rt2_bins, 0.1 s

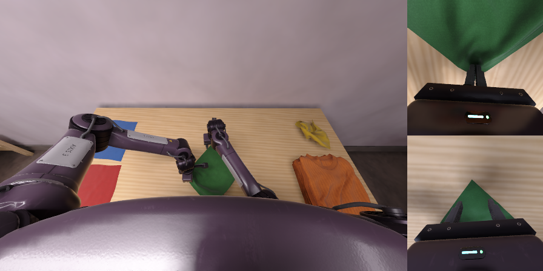R 492 -56 877, 3 0 -100, 8 -100 1, 60. L 336 78 824, 1 0 -100, -100 0 -1, 3. Base. Head 0 58. Camera 125 1 1594, 53 0 -85, 0 -100 0

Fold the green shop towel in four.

0 128 130 118 127 130 128 117 128 128 128 128 128 128 241 128 128 128 128 128
